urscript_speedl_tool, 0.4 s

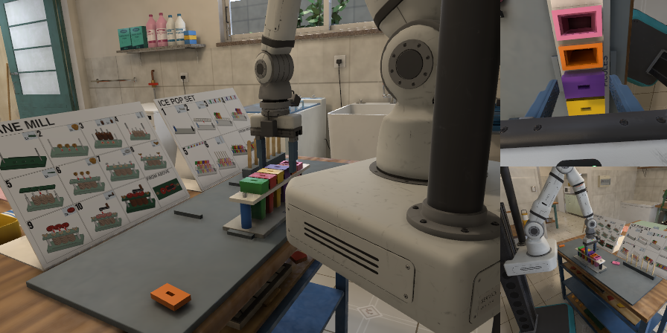R 52 236 858, 0 100 0, 86 0 -51, 68. Base. Camera 1171, -1 26 96, 100 5 0

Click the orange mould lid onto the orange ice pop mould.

speedl(in_tool([-0.001, 0.001, -0.003, 0.00, 0.00, 0.00]), a=5)
rq_move(97)
set_base([0.000, 0.000, 0.000])
